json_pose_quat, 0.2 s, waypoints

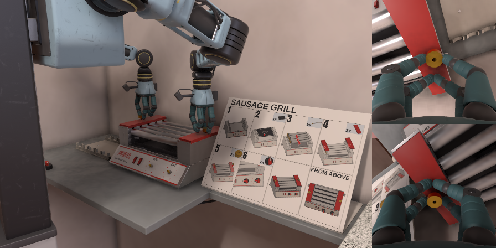R 464 74 164, 0 0 -100, 28 96 0, 0, tips 19 -9 127, 19 6 125, -19 19 131, -19 -18 131. L 421 378 163, -1 0 -100, 9 100 0, 21, tips 18 19 130, 19 -18 130, -19 -5 125, -19 5 126. Base. Camera -187 -763 445, 56 79 -24, 82 -58 -1
{"right": {"position": [0.464, 0.074, 0.164], "rotation": [0.002, -0.144, -0.990, 0.001], "gripper": 0.000, "thumb": [0.019, -0.009, 0.127], "index": [0.019, 0.006, 0.125], "middle": [-0.019, 0.019, 0.131], "ring": [-0.019, -0.018, 0.131]}, "left": {"position": [0.421, 0.378, 0.163], "rotation": [0.004, -0.047, -0.999, -0.002], "gripper": 0.021, "thumb": [0.018, 0.019, 0.130], "index": [0.019, -0.018, 0.130], "middle": [-0.019, -0.005, 0.125], "ring": [-0.019, 0.005, 0.126]}, "base": [0.000, 0.000, 0.000]}

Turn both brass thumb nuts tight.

{"right": {"position": [0.479, 0.088, 0.164], "rotation": [-0.002, -0.647, -0.763, -0.001], "gripper": 0.019, "thumb": [0.019, -0.019, 0.131], "index": [0.019, 0.019, 0.131], "middle": [-0.019, 0.017, 0.131], "ring": [-0.019, -0.018, 0.132]}, "left": {"position": [0.410, 0.363, 0.163], "rotation": [0.002, -0.535, -0.845, -0.002], "gripper": 0.006, "thumb": [0.018, 0.003, 0.124], "index": [0.019, 0.006, 0.119], "middle": [-0.019, 0.005, 0.120], "ring": [-0.019, -0.005, 0.121]}}
